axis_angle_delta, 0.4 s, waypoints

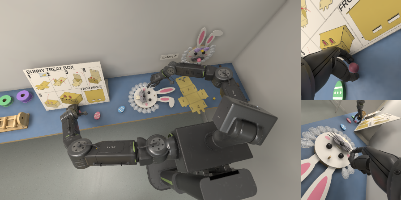R 529 98 67, 0 -1 -100, 5 100 -1, 0, tips 28 66 79, 24 92 102, 5 34 54, -9 31 49, -19 31 46. L 441 641 14, 0 0 -100, -97 -26 0, 38, tips 13 -13 104, 20 -65 106, 5 -65 105, -8 -34 56, -18 -33 50. Base. Camera 20 296 1019, 39 -14 -91, -20 -98 7

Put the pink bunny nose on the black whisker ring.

right position: 0.0 0.0 0.0; thumb: 0.0 0.0 0.0; index: 0.0 0.1 0.0; middle: 0.0 0.0 0.1; ring: 0.0 0.0 0.0; little: 0.0 0.0 0.0
left gripper: 2.3; thumb: 0.0 -0.8 0.0; index: 0.0 1.0 0.0; middle: 0.0 0.8 0.0; ring: 0.0 -0.1 0.0; little: 0.0 0.0 0.0
base: 0.0 0.0 0.0
